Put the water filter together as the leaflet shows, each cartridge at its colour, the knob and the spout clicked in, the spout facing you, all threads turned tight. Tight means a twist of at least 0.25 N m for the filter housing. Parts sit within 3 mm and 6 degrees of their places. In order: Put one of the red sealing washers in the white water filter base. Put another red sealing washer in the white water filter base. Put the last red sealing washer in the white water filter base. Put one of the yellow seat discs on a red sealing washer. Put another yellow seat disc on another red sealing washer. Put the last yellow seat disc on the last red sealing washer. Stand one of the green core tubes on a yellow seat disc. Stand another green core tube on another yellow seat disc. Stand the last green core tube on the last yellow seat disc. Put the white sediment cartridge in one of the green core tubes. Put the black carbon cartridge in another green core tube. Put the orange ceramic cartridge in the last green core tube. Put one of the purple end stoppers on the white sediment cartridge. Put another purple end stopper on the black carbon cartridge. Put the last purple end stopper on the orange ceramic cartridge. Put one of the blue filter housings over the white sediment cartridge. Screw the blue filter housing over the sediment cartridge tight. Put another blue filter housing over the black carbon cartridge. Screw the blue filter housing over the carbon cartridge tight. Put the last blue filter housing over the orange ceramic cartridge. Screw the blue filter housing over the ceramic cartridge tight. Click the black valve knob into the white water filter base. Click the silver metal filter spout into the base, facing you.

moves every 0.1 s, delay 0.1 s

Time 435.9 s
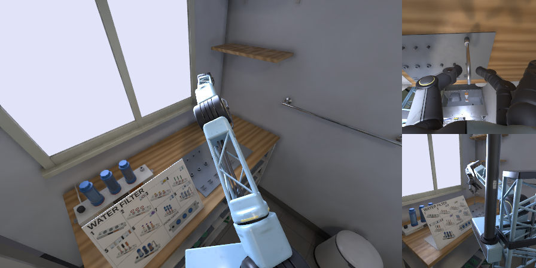C541 R522658473522596483577494564030t500472676i530625657m500526678r470625657e508581370

R502518498500494500500
R502522498501494500500
R502519499
R501510500
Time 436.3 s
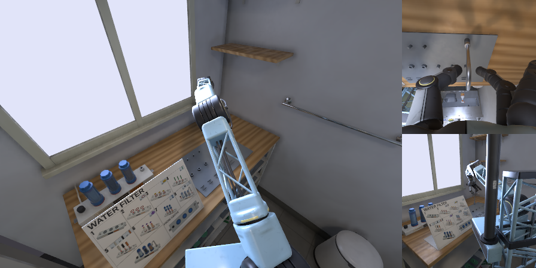C541 R523664472523596485572494569030t500472676i530625657m500526678r470625657e507580369

R500504500
hold
hold
hold
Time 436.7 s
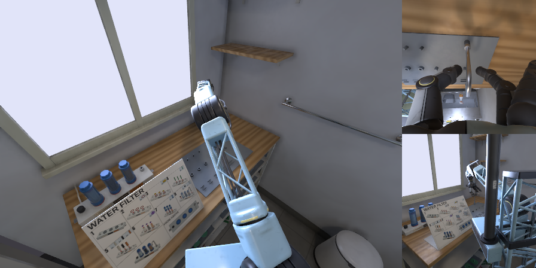C541 R523667472524596485571493570030t500472676i530625657m500526678r470625657e506581369

R501500500
R502500499
hold
hold
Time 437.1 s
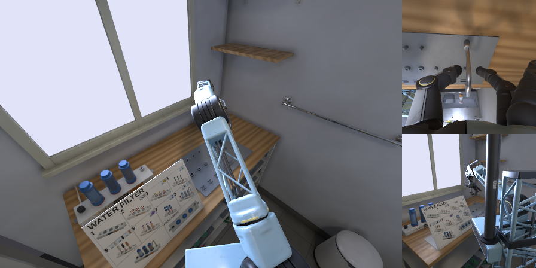C541 R524667472524596485571493570030t500472676i530625657m500526678r470625657e506580368

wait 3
Rt500503500m500497500
Rt500504500m500496500
Rt500504500
Rt500504500m500496500
